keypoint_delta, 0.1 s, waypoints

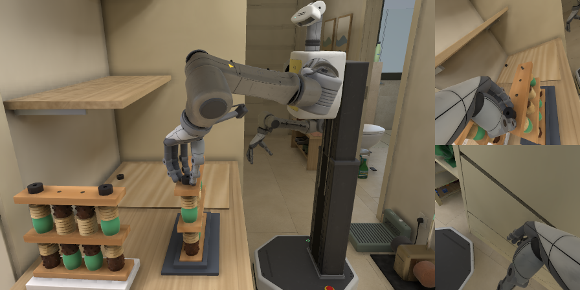R 249 608 1602, 38 93 0, -93 38 0, 104, tips 9 -10 133, 25 112 135, 7 113 135, -11 113 131. L -72 284 629, 0 100 0, 63 0 -78, 21, tips 15 -31 134, 25 -68 135, 7 -70 135, -12 -64 131. Base. Camera 1400, 0 31 95, 100 1 0

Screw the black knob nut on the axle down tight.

R501500500499501500498499501i500500500m500500500r500500500 L501498500517499516482500481t500500500i501498500m500498500r500498500 B500499500
